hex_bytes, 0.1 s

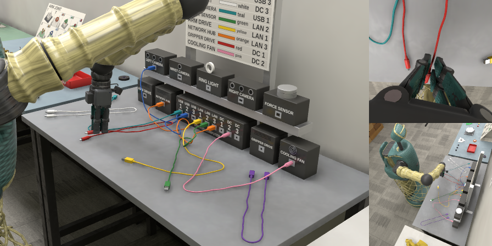R -285 684 1545, -8 100 -4, 43 0 -90, 11. Camera 751, 1 39 92, 100 -1 0

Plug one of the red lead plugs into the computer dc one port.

8568707A382F807941FFA
